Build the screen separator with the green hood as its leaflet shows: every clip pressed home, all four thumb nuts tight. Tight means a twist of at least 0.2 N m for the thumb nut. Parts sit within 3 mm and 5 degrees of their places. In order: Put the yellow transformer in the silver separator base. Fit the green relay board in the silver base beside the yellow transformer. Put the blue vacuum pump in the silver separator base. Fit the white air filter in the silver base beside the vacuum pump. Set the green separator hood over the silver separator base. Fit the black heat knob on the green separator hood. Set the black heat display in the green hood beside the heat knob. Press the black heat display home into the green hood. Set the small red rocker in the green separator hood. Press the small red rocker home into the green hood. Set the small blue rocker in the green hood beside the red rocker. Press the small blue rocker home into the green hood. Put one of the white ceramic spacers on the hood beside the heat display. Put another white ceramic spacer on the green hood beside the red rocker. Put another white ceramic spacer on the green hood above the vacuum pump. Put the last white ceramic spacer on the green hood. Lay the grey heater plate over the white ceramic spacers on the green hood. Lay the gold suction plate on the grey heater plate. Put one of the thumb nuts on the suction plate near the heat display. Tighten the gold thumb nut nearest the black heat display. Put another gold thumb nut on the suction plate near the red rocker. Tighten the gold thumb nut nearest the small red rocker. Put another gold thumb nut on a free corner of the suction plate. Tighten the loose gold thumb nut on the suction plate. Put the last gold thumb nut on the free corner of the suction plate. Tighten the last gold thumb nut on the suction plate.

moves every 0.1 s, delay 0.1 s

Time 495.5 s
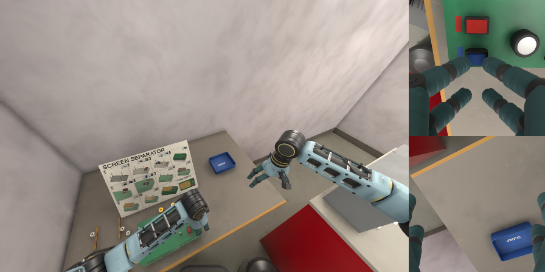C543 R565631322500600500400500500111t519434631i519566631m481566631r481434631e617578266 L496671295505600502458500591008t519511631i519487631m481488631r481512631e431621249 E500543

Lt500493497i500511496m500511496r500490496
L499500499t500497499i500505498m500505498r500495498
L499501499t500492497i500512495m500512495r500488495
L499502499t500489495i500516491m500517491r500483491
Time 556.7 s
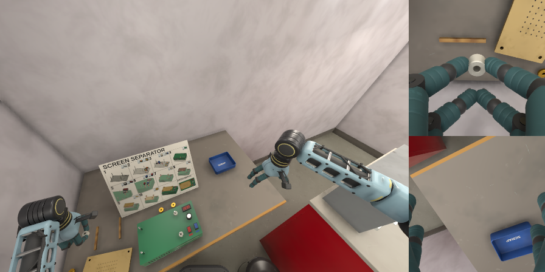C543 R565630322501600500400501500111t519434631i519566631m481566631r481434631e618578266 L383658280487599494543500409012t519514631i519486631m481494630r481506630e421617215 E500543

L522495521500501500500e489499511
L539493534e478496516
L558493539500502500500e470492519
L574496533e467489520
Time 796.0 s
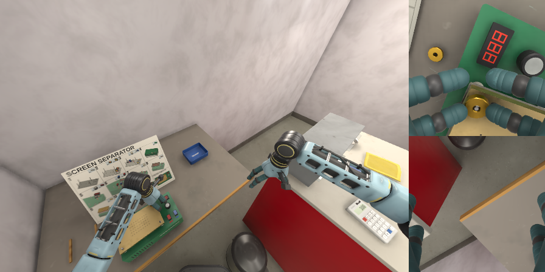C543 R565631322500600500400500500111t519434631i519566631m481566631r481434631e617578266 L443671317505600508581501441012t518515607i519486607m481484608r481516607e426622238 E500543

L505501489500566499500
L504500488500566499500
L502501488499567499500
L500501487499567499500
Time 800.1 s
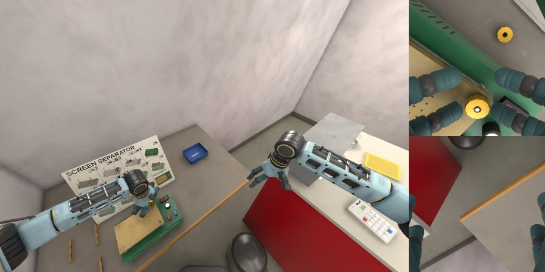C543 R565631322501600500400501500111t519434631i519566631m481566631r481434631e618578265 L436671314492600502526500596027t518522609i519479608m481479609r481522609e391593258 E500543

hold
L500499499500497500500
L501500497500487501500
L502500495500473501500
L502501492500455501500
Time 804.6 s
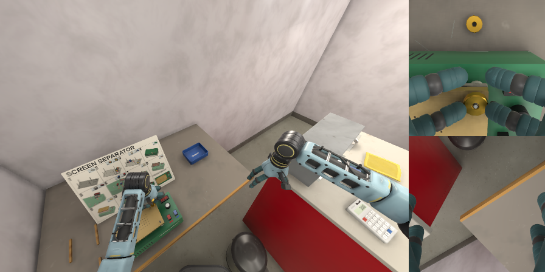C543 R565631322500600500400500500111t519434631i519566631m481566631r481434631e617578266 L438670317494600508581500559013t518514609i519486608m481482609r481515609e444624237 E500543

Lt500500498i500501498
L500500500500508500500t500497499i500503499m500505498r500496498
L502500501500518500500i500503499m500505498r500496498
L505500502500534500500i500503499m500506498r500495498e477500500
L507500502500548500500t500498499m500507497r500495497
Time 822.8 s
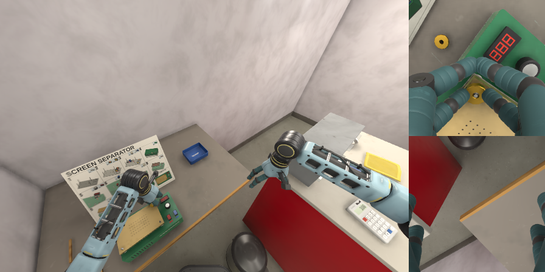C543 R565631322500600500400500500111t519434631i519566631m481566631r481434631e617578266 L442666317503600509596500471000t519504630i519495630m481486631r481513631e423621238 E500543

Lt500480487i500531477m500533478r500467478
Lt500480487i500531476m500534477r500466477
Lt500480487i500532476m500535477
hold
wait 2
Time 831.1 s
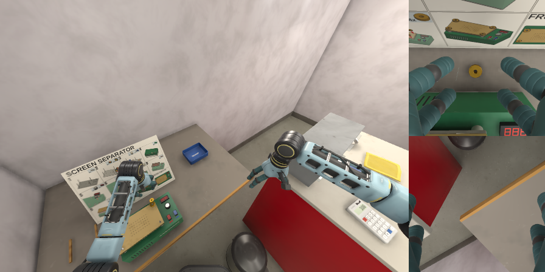C543 R565631322500600500400500500111t519434631i519566631m481566631r481434631e617578265 L427667331490598514581500559044t519531631i519470631m481470631r481530631e434622247 E500543

Lt500530500i500469500m500469500r500531500
Li500473498m500473498r500527498
Lt500515497
hold
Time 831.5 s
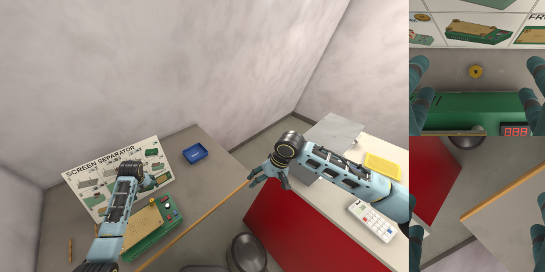C543 R565631322500600500400500500111t519434631i519566631m481566631r481434631e617578265 L426667331490598514581500559106t519561633i519439632m481439632r481561632e434622247 E500543

hold
hold
L500519500t500488500i500512500m500511500r500488500
L499535500t500487500m500512500r500488500
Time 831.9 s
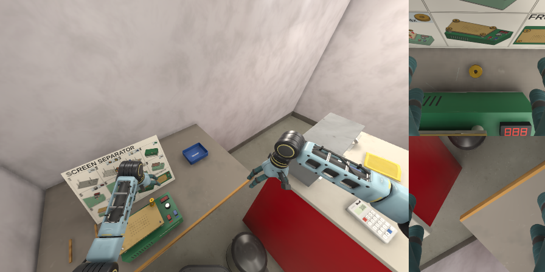C543 R565631322500600500400500500111t519434631i519566631m481566631r481434631e617578265 L426667331490598514581500559112t519566631i519435631m481434631r481565631e434622247 E500543

L499534499t500488500i500512500m500511500r500489500
L499521499t500489499i500511499m500510499r500490499
Lt500488494i500511497m500510499r500489499
Lt500488489i500512492m500511496r500489494
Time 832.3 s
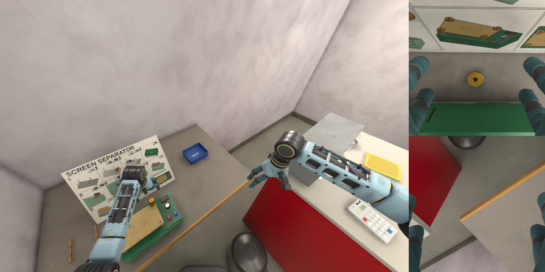C543 R565631322500600500400500500111t519434631i519566631m481566631r481434631e617578265 L426677331490599514581500559086t519551631i519448631m481447632r481552631e435622247 E500543

Lt500483483i500515486m500512489r500488488
Lt500486485i500516483m500517482r500483482
Lt500489489i500513486m500515484r500486485
Lt500496496i500509490m500511488r500489489
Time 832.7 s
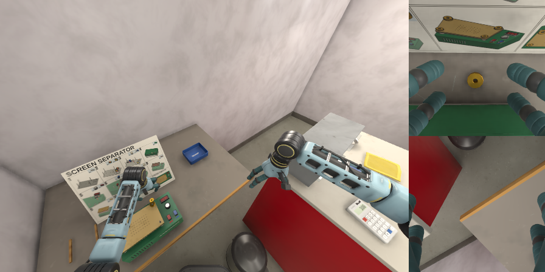C543 R565631322500600500400500500111t519434631i519566631m481566631r481434631e617578266 L426677331490598514581500559048t519531615i519466619m481463623r481536621e435622247 E500543

Lt500498498i500503496m500504495r500496495
Lt500499499i500502497m500502497r500498497
Lt500499500i500501500m500500499r500500499
Lt500497498i500504498m500504498r500496498
L500503499t500499500i500501500m500502499r500499499
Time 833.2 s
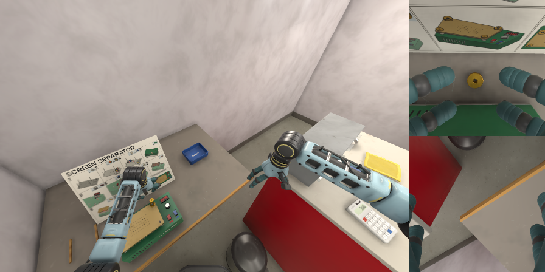C543 R565631322500600500400500500111t519434631i519566631m481566631r481434631e617578265 L426677331490598514581500559034t519525610i519475610m481474611r481526610e435622247 E500543

L499512498t500498499i500503499m500504499r500496499
L499521498t500501500i500499500m500500499r500500499
L499527497t500501500r500501500
L499529498
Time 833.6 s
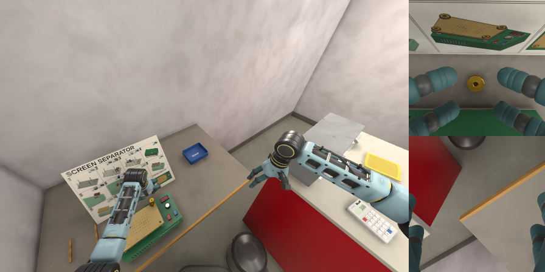C543 R565631322500600500400500500111t519434631i519566631m481566631r481434631e617578266 L426683331490598514581500559032t519524609i519476609m481476610r481524609e435622247 E500543

L499529498
L499527498
L499522498
L499515498
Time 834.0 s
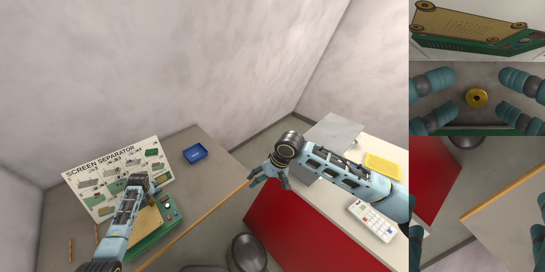C543 R565631322500600500400500500111t519434631i519566631m481566631r481434631e617578265 L426692331490598514581500559033t519525609i519475609m481475609r481525610e436622248 E500543

L499508498
hold
hold
L500500499
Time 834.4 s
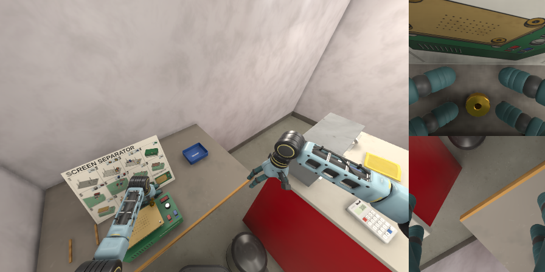C543 R565631322500600500400500500111t519434631i519566631m481566631r481434631e617578265 L426694331490598514581500559033t519525609i519475609m481475609r481525610e436622248 E500543

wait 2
L500501499
L501503500
L501504500
L501504499
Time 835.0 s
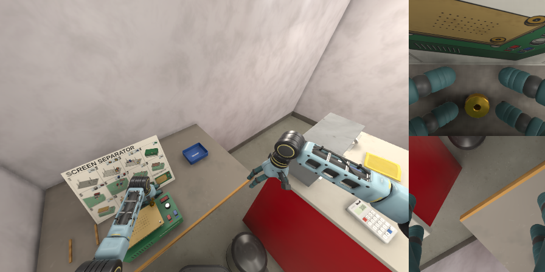C543 R565631322500600500400500500111t519434631i519566631m481566631r481434631e617578266 L426695331490598514581500559033t519525609i519475609m481475609r481525610e436622249 E500543

L500503499
L500503499
L499503499
L499503499
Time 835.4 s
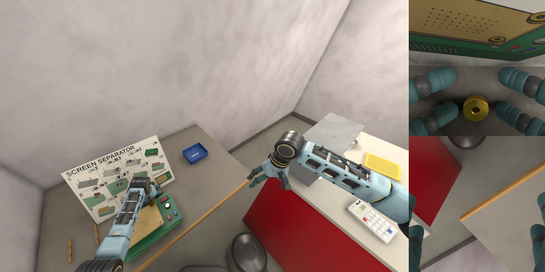C543 R565631322500600500400500500111t519434631i519566631m481566631r481434631e617578265 L426696331490598514581500559033t519525609i519475609m481475609r481525609e436622249 E500543

L499499499
hold
hold
hold
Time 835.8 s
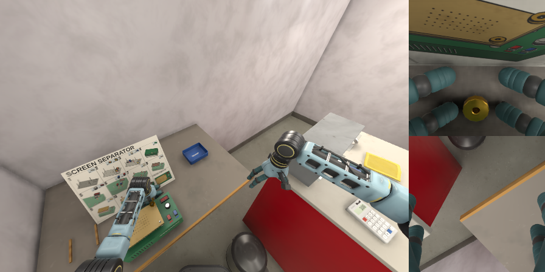C543 R565631322500600500400500500111t519434631i519566631m481566631r481434631e617578265 L426696331490598514581500559033t519525609i519475609m481475609r481525609e436622249 E500543

hold
L500500499
Lt500492500i500508500m500508500r500492500
Lt500488500i500512500m500512500r500488500
Lt500492500i500508500m500509500r500491500
Lt500499499i500503498m500503498r500498498
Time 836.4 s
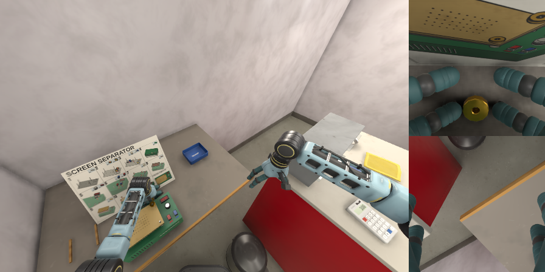C543 R565631322500600500400500500111t519434631i519566631m481566631r481434631e617578266 L426696331490598514581500559017t519516609i519483610m481482610r481519610e436622249 E500543

Lt500501498i500501497m500503496r500498496
Lm500503497r500497497
hold
hold
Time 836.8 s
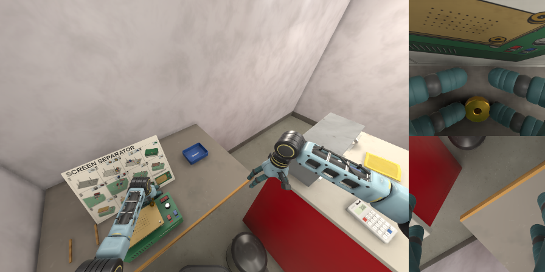C543 R565631322500600500400500500111t519434631i519566631m481566631r481434631e617578265 L426696331490598514581500559015t519516607i519485607m481482608r481519609e436622249 E500543

Lr500497498
hold
hold
hold
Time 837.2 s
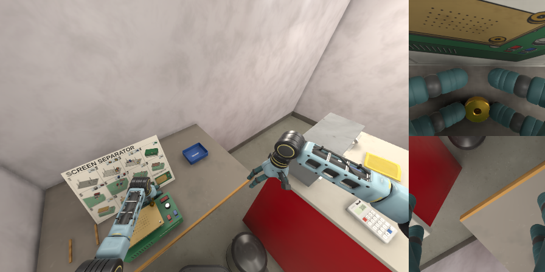C543 R565631322500600500400500500111t519434631i519566631m481566631r481434631e617578265 L426696331490598514581500559015t519516607i519485607m481482608r481519608e436622249 E500543

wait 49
L500495499
L500491499
L500489499
L499488498
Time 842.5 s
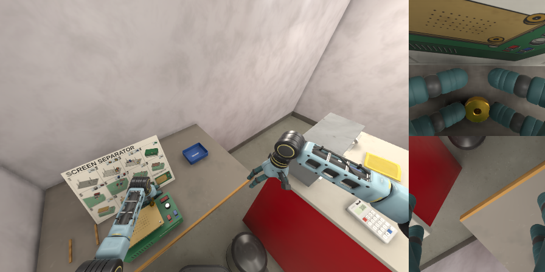C543 R565631322500600500400500500111t519434631i519566631m481566631r481434631e617578265 L426694331490598515581500559015t519516607i519485607m481482608r481519608e436622248 E500543

L499485499
L499480499
L499474499
L499468499
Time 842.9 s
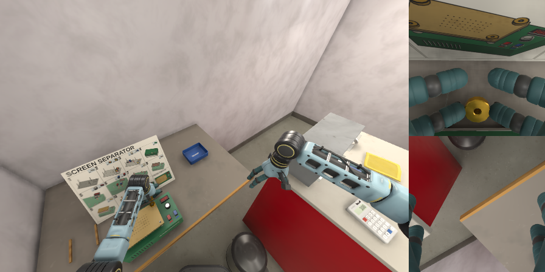C543 R565631322500600500400500500111t519434631i519566631m481566631r481434631e617578265 L426689331490598515581500559015t519516607i519485607m481482608r481519608e436622247 E500543

L499462500
L499458501
L499458500
L500462500
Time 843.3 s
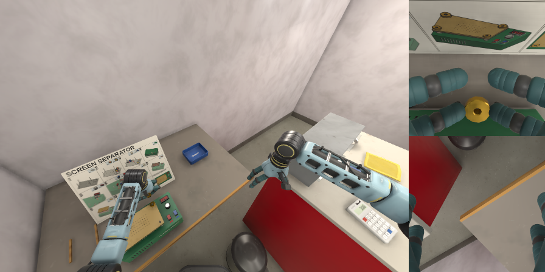C543 R565631322500600500400500500111t519434631i519566631m481566631r481434631e617578266 L426679331490598515581499559015t519516607i519485607m481482608r481519608e436622247 E500543

L500473499e496499504
hold
hold
hold
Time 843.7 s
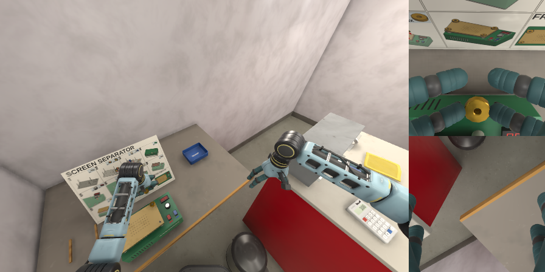C543 R565631322500600500400500500111t519434631i519566631m481566631r481434631e617578266 L426669331490598515581500559015t519516607i519485607m481482608r481519608e435622247 E500543

hold
hold
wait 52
L504496494
L508493489499500500500
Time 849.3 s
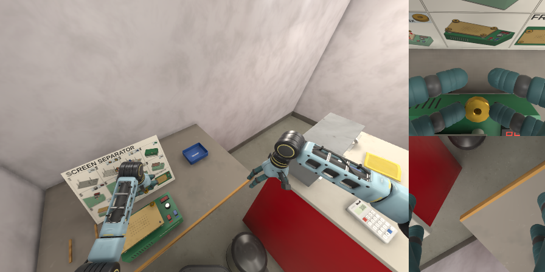C543 R565631322500600500400500500111t519434631i519566631m481566631r481434631e617578265 L426668331490598514581500559015t519516607i519485607m481482608r481519608e435622247 E500543

L512490484
L514490482
L516493479499500499500
L517496476
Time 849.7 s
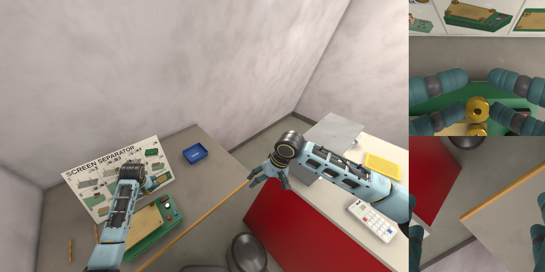C543 R565631322500600500400500500111t519434631i519566631m481566631r481434631e617578266 L431666326490599514581500559015t519516607i519485607m481482608r481519608e437623243 E500543

L518499474
L519500473
L519501473499500500500
L519500473
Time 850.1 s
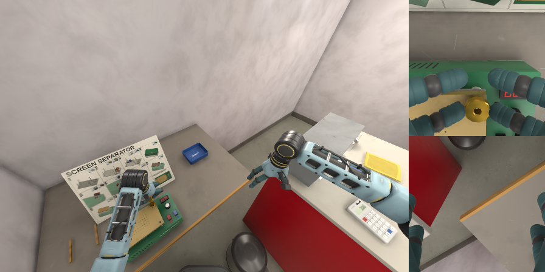C543 R565631322500600500400500500111t519434631i519566631m481566631r481434631e617578266 L437665317490599513581500559015t519516607i519485607m481482608r481519608e440624235 E500543

L519500472499500499500
L518500472499500499500e505499478
L517500474
L516501476
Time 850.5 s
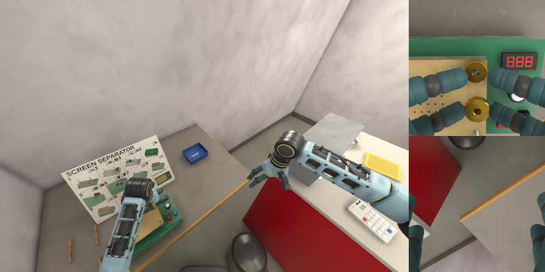C543 R565631322500600500400500500111t519434631i519566631m481566631r481434631e617578266 L442665310491599513581500559015t519516607i519485607m481482608r481519608e442623229 E500543

L515502477
L515502477
L514502478
L514502479
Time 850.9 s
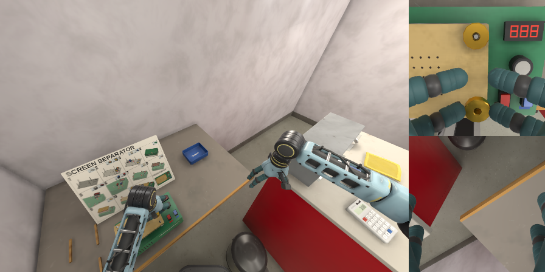C543 R565631322500600500400500500111t519434631i519566631m481566631r481434631e617578266 L448666302491599512581500559015t519516607i519485607m481482608r481519608e444622220 E500543

L510501485
L505501491
hold
hold
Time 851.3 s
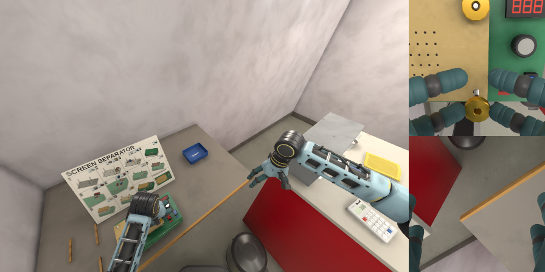C543 R565631322500600500400500500111t519434631i519566631m481566631r481434631e617578266 L451666298491599512581500559015t519516607i519485607m481482608r481519608e445621217 E500543

hold
hold
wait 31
L499501499
L498503500
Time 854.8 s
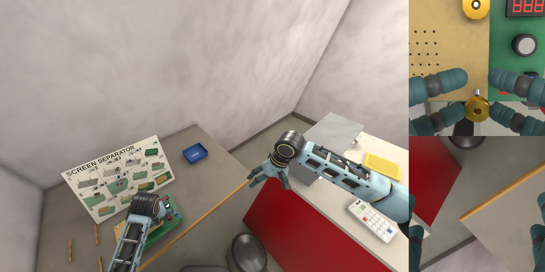C543 R565631322500600500400500500111t519434631i519566631m481566631r481434631e617578266 L451666298491599512581500559015t519516607i519485607m481482608r481519608e445621217 E500543

L498505500
L498505501
hold
hold
